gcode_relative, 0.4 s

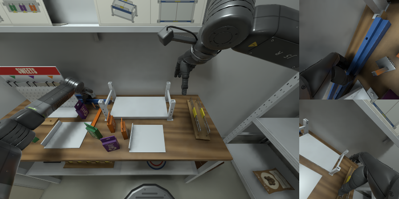R 455 -117 310, 0 0 -100, 100 0 0, 96, tips 15 -12 123, 21 106 124, 4 106 125, -13 107 122, -28 104 102. L 658 462 21, -6 46 -89, -97 17 15, 12, tips 15 -32 125, 21 -61 126, 4 -57 126, -13 -57 122, -28 -59 109. Base. Head 0 37. Camera 130 1 523, 73 0 -68, 0 -100 0

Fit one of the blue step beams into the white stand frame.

T2 G91 G1 X0.0 Y0.0 Z0.0 A0.0 B0.0 C0.0 S0.0
T2 M100 (thumb) 2.6 -23.7 -9.8
T2 M100 (index) -1.0 14.3 -4.7
T2 M100 (middle) 0.9 3.0 -3.6
T2 M100 (ring) 0.0 1.5 0.0
T2 M100 (little) 0.7 2.5 0.0
